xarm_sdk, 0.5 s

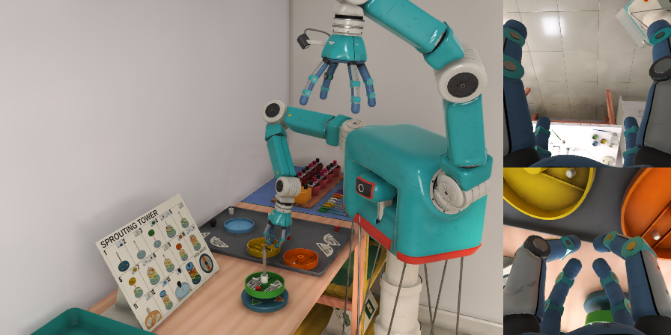R 308 -330 81, 23 -3 -97, -12 99 -6, 22, tips 0 -18 123, 17 0 123, 0 17 123, -17 0 123. L 395 334 716, 10 0 -100, 0 -100 0, 126, tips 0 73 123, 73 0 123, 0 -73 123, -73 0 123. Base. Camera 839 1264 916, -26 -91 -31, -96 28 -2
right.set_servo_cartesian([308.1, -329.9, 80.7, -176.2, 12.7, -172.1])
right.set_gripper_position(146)
right.move_thumb(0.0, -17.7, 123.4)
right.move_index(17.2, 0.0, 123.2)
right.move_middle(0.0, 17.3, 123.4)
right.move_ring(-17.5, 0.0, 123.2)
left.set_servo_cartesian([395.0, 333.8, 716.0, -179.9, -5.6, 0.0])
left.set_gripper_position(850)
left.move_thumb(0.0, 72.7, 123.1)
left.move_index(72.8, 0.0, 123.1)
left.move_middle(0.0, -72.8, 123.1)
left.move_ring(-72.8, 0.0, 123.1)
base.move(0.0, 0.0, 0.0)

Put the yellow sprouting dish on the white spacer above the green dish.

right.set_servo_cartesian([276.4, -436.5, 62.5, -179.7, 1.9, -187.9])
right.set_gripper_position(147)
right.move_thumb(0.0, -17.8, 123.4)
right.move_index(17.5, 0.0, 123.6)
right.move_middle(0.0, 17.5, 123.7)
right.move_ring(-17.7, 0.0, 123.5)
left.set_servo_cartesian([394.8, 333.7, 716.0, -179.9, -5.6, 0.0])
